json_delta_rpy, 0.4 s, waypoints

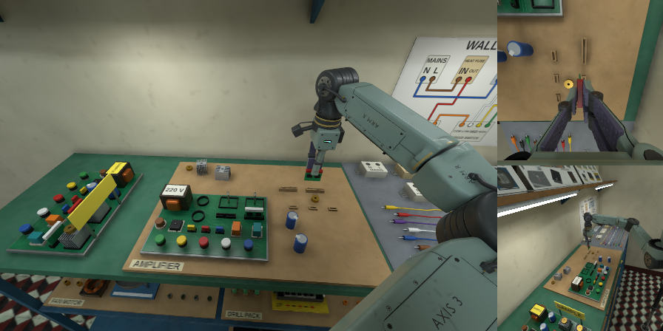R 733 -161 121, 1 0 -100, 100 0 1, 8. Base. Head 4 38. Camera 242 6 506, 79 5 -62, 7 -100 0

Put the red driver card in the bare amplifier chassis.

{"arm": {"position": {"x": -50.1, "y": 101.6, "z": 25.1}, "rotation": {"roll": 0.1, "pitch": 0.4, "yaw": 0.0}, "grip": 0.00}, "base": {"forward": 0.1, "left": 0.0, "turn_left": 0.0}}
